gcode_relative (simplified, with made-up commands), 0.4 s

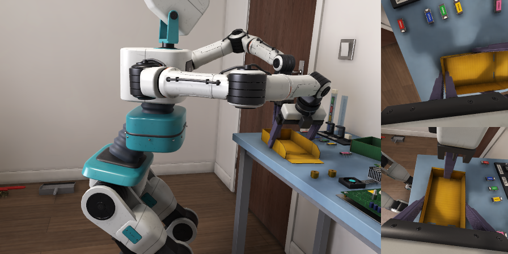R 501 -46 18, -11 53 -84, 98 21 0, 113. L 475 56 25, 0 1 -100, 23 -97 -1, 6. Base. Camera 259 -1160 328, -8 97 -24, 99 10 5

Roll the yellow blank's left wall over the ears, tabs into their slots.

T1 G91 G1 X-0.4 Y-1.3 Z-0.2 A0.1 B0.0 C0.1 S126.1
T2 G91 G1 X0.0 Y0.1 Z6.8 A0.0 B0.0 C0.0 S6.4
